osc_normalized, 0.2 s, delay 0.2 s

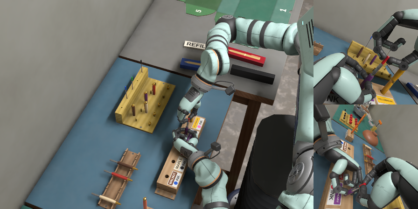R 416 23 965, 1 9 -100, 61 79 8, 0, tips 15 30 90, 16 44 92, 6 36 57. L 416 19 916, 5 -97 -23, -100 -5 1, 0, tips 15 -29 90, 16 -47 92, 5 -37 54. Base. Camera 319 777 1999, 15 -60 -78, -97 -24 0

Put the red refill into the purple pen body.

[0.000, 0.000, 0.000, 0.000, 0.000, 0.000, 0.87, 0.000, -0.009, 0.000, -0.006, 0.022, 0.000, 0.000, 0.000, 0.000, 0.000, 0.000, 0.000, 0.000, 0.000, 0.000, 1.00, 0.000, 0.000, 0.000, 0.000, 0.000, 0.000, 0.000, 0.000, 0.000, 0.000, 0.000, 0.000]
